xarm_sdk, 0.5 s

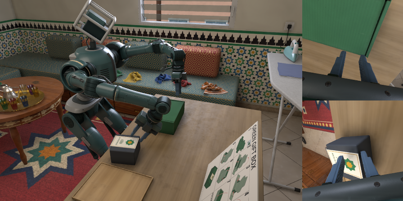R 479 -379 90, -56 -13 -82, 80 18 -57, 38. L 562 2 151, 10 -16 -98, -3 99 -16, 31. Base. Camera 865 -1139 725, -34 82 -47, 93 37 -2
right.set_servo_cartesian([478.9, -378.8, 89.9, -145.3, -0.1, 102.9])
right.set_gripper_position(290)
left.set_servo_cartesian([561.8, 2.0, 151.4, -170.8, 5.2, -177.4])
left.set_gripper_position(237)
base.move(0.0, 0.0, 0.0)

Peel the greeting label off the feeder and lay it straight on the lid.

right.set_servo_cartesian([475.9, -379.4, 89.9, -145.3, -0.1, 102.9])
